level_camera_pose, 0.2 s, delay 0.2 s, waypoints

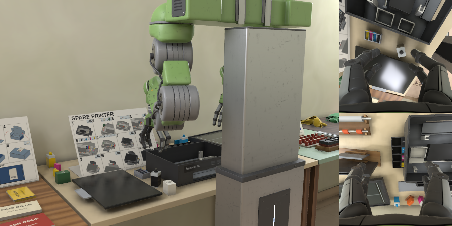R 293 354 1781, 0 100 0, -83 0 -56, 126, tips 18 -74 147, 18 74 147, -18 74 147, -18 -74 147. L -60 403 1488, -1 100 7, 79 5 -61, 66, tips 19 41 147, 18 -41 146, -18 -41 147, -18 41 147. Base. Camera 567, 0 17 99, 100 0 0
R573589695500600500417500444126t500500500i500500500m500500500r500500500 L485601622499600507579505439066t500500500i500500500m500500500r500500500 B500500500

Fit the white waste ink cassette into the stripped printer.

R573588695500600500417500444126 L493612603500600502558501418066 B499501500
